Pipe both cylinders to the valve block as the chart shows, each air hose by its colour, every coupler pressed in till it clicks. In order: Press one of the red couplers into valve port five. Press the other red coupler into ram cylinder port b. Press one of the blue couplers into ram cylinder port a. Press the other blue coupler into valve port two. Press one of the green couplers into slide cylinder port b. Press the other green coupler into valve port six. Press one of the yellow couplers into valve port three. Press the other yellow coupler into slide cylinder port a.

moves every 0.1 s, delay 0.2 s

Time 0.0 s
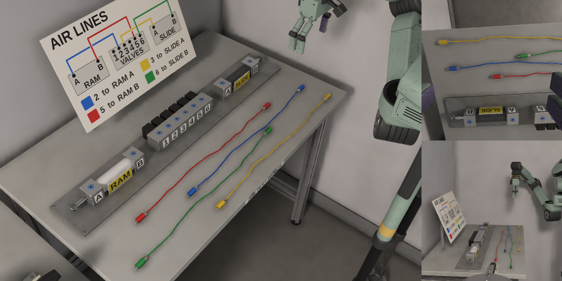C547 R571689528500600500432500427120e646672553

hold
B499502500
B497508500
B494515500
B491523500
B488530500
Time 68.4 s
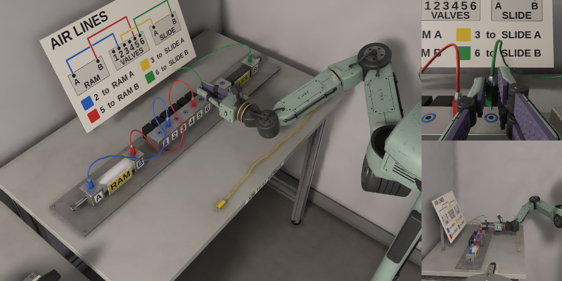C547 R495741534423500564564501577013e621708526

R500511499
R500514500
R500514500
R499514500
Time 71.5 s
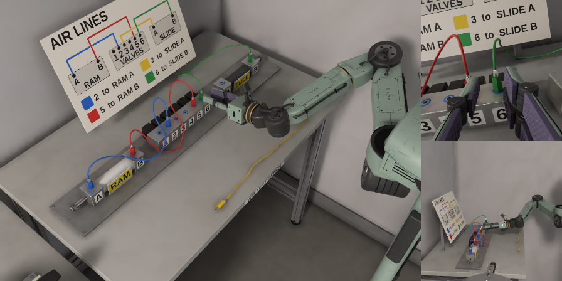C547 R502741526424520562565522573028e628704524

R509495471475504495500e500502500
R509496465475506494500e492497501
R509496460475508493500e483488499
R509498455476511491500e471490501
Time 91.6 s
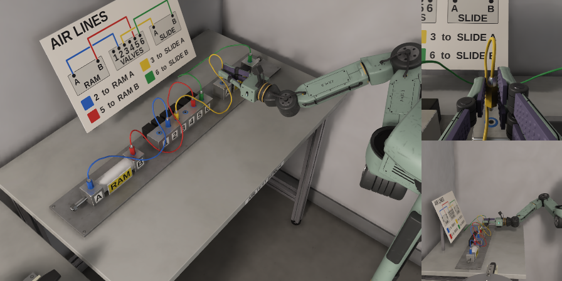C547 R513738555423500563563499577013e643702519

R496499492
R492500489
R490501487
R491504489
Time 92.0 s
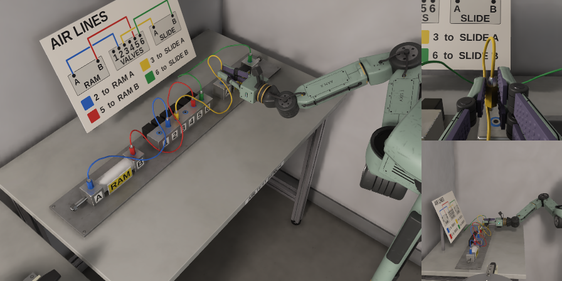C547 R512738553423500563563499577013e642702519

R494508492
R498509498
R503507504
R508504510
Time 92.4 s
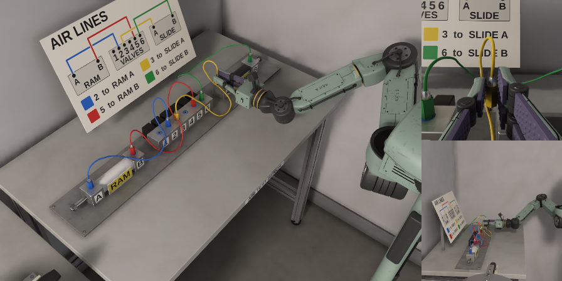C547 R508740549423500563563500577013e638704521

R510502513
R510500512
R508500509
R505500506
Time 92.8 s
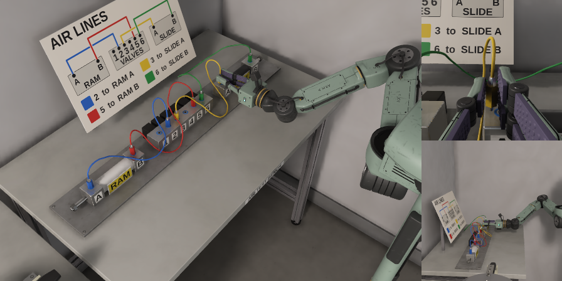C547 R511742553423500563563499577013e641706521

hold
hold
hold
R500502500
R499505500
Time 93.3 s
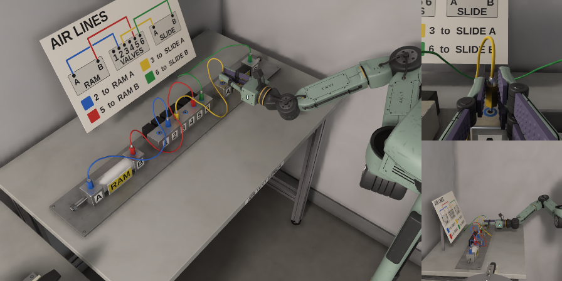C547 R513742555423500563563500577013e644706520

R499508500
R500510501
R500512501
R500514501
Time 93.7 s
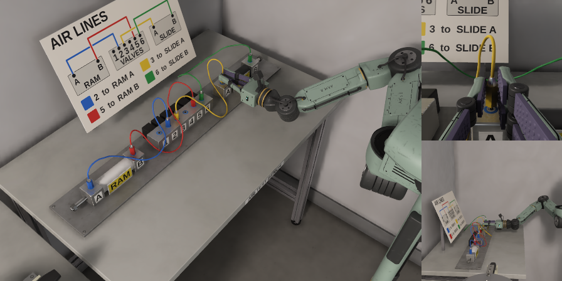C547 R513743555423499563563499577013e643707520

hold
R500508501
R500503501
R500498501
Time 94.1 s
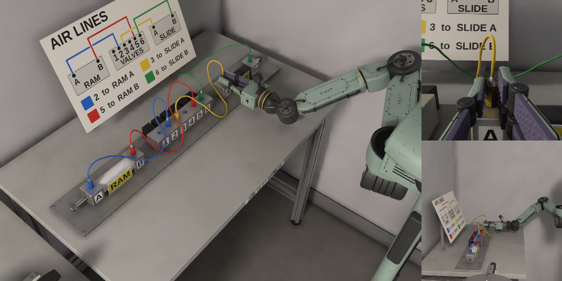C547 R513745555423498563563499577013e643710521

R500497501
hold
hold
R500500500500500500500
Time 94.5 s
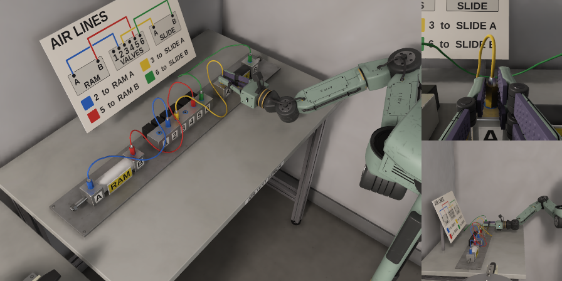C547 R513745555422500563563500578013e643708520

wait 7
R500500500500500500515
hold
hold
hold
